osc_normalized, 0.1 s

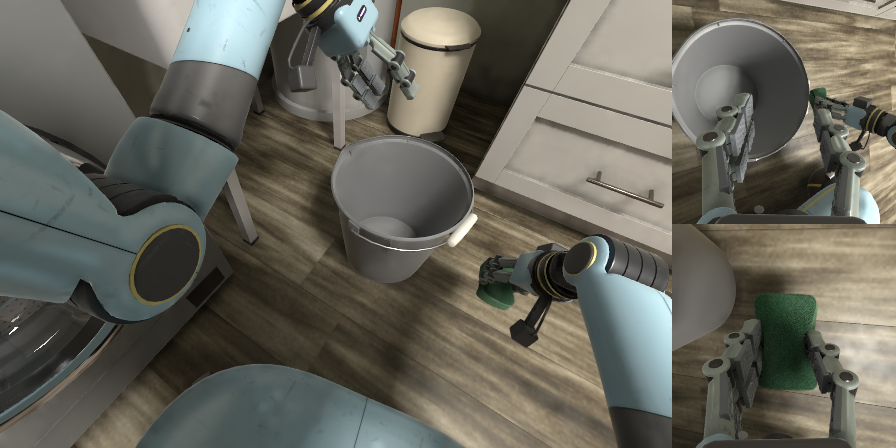R 490 -176 188, 35 13 -93, -11 -98 -17, 39. L 572 95 454, 29 -56 -78, -33 -82 46, 55. Head 21 55. Camera 166 26 699, 53 21 -82, 36 -93 0

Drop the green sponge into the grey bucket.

[0.045, 0.046, 0.131, 0.048, 0.031, 0.008, 0.22, 0.000, 0.000, 0.000, 0.000, 0.000, 0.000, -0.05, 0.000, 0.000]
